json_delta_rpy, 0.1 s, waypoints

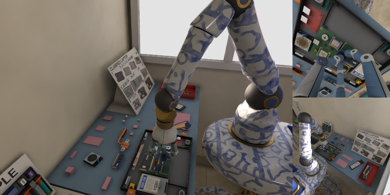R 374 127 857, 1 -10 -100, -5 99 -10, 11, tips 0 -1 143, 19 8 146, -18 7 146. Base. Camera 303 649 1401, 23 -84 -50, -97 -26 0

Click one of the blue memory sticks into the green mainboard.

{"arm": {"position": {"x": -12.3, "y": 7.1, "z": -14.0}, "rotation": {"roll": 0.7, "pitch": 0.2, "yaw": -0.4}, "grip": 0.00, "thumb": {"thumb_x": 0.0, "thumb_y": 0.1, "thumb_z": 0.2}, "index": {"index_x": -8.5, "index_y": -1.7, "index_z": -3.0}, "middle": {"middle_x": 8.0, "middle_y": -1.0, "middle_z": -2.8}}, "base": {"forward": 0.0, "left": 0.3, "turn_left": 0.0}}
